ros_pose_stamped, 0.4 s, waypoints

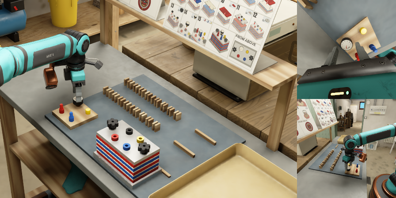R 627 182 79, 0 0 -100, -47 -88 0, 54. Base. Camera -331 -1087 1146, 60 56 -56, 71 -71 5
pose: {position: {x: 0.6267, y: 0.1820, z: 0.0794}, orientation: {x: -0.970, y: 0.242, z: -0.001, w: 0.001}}
gripper: {position: 0.0541}
base: {forward: 0.0000, left: 0.0000, turn_left: 0.000}

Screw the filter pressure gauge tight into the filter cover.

pose: {position: {x: 0.6270, y: 0.1806, z: 0.0584}, orientation: {x: -0.970, y: 0.243, z: -0.001, w: 0.001}}
base: {forward: 0.0000, left: 0.0001, turn_left: 0.000}
